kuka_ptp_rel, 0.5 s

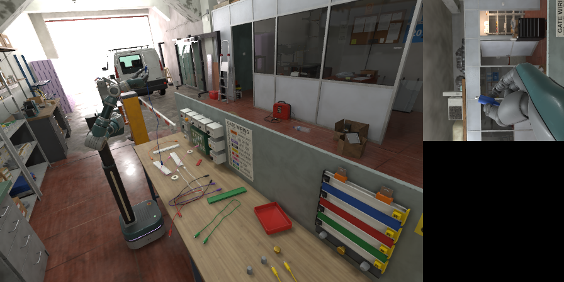R joints 95 119 -36 115 -81 40 -40, 296 -455 1646, 71 43 55, 66 -68 -31, 2, tips 16 35 124, 16 61 125, 7 45 63, -10 43 56, -22 42 51. Torso joints 799. Base. Camera -1 -1808 1763, 41 80 -44, 86 -50 -11

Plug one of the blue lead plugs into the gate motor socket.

PTP_REL {A1 0.46, A2 -1.35, A3 -0.60, A4 1.68, A5 1.02, A6 -1.12, A7 -0.18}
GRIP(0.4)
